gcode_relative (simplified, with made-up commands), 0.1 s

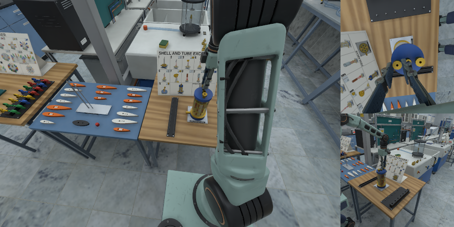R 538 23 246, 0 1 -100, -99 -13 0, 25. Base. Camera -8 144 705, 58 7 -81, 12 -99 0

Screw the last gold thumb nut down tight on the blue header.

G91 G1 X0.0 Y0.0 Z0.0 A0.0 B0.0 C0.0 S34.8
